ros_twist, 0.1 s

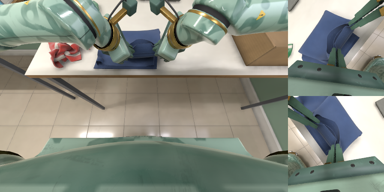R 521 -48 90, 54 32 -78, 83 -39 41, 3. L 513 51 89, 53 -31 -79, -82 -42 -38, 4. Base. Head 0 69. Camera 221 0 361, 36 0 -93, 0 -100 0

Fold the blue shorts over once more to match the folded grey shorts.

right_twist: {linear: {x: -0.032, y: 0.003, z: -0.048}, angular: {x: 0.00, y: 0.00, z: 0.00}}
right_gripper: {position: 0.003}
left_twist: {linear: {x: -0.036, y: -0.003, z: -0.040}, angular: {x: 0.00, y: 0.00, z: 0.00}}
left_gripper: {position: 0.000}
cmd_vel: {linear: {x: 0.000, y: 0.000}, angular: {z: 0.00}}
head: {pan: 0.00, tilt: 0.00}
